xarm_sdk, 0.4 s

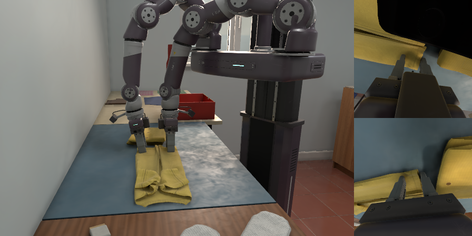R 326 -235 17, -15 11 -98, -55 -83 -1, 41. L 230 -183 14, 2 5 -100, -48 -87 -6, 41. Base. Camera 832 660 403, -58 -77 -25, -80 60 1
right.set_servo_cartesian([325.5, -235.4, 17.5, -179.5, 10.8, -33.4])
right.set_gripper_position(369)
left.set_servo_cartesian([230.4, -183.3, 14.3, -176.8, 0.2, -28.9])
left.set_gripper_position(370)
base.move(0.0, 0.0, 0.0)

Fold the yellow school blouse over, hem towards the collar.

right.set_servo_cartesian([326.4, -232.8, 15.3, -179.8, 10.6, -33.4])
right.set_gripper_position(260)
left.set_servo_cartesian([231.6, -179.9, 12.5, -176.6, 0.3, -28.8])
left.set_gripper_position(263)
base.move(0.1, 0.0, 0.0)
